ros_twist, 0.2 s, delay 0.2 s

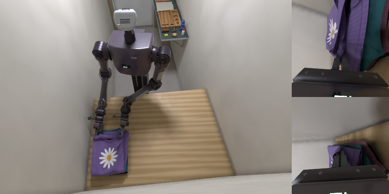R 587 -251 877, 92 -3 -39, -39 -9 -92, 2. L 537 -41 875, 92 0 -40, -39 -10 -91, 5. Base. Camera 825 240 2075, -49 -10 -87, -15 99 -3

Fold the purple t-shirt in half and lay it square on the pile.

right_twist: {linear: {x: 0.000, y: -0.001, z: -0.002}, angular: {x: 0.00, y: 0.00, z: 0.00}}
right_gripper: {position: 0.000}
left_twist: {linear: {x: 0.000, y: 0.001, z: -0.001}, angular: {x: 0.03, y: -0.02, z: 0.00}}
left_gripper: {position: 0.004}
cmd_vel: {linear: {x: 0.000, y: 0.000}, angular: {z: 0.00}}
